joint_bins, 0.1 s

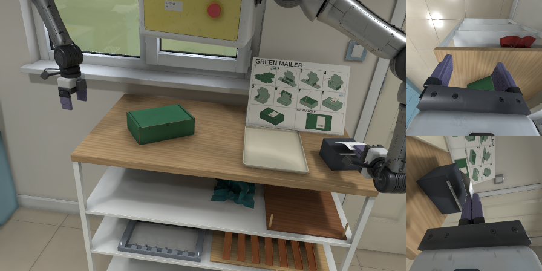R joints -19 69 -80 69 -117 -99 87, 97 -544 124, 92 39 0, 0 0 100, 0. L joints -48 99 -49 126 -14 -31 18, 30 479 137, 0 0 -100, 100 0 0, 80. Torso joints 699. Base. Camera -961 -282 659, 85 22 -48, 28 -96 6

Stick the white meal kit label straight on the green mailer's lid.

130 130 128 142 126 137 117 0 128 128 128 128 128 128 128 217 128 128 128 128
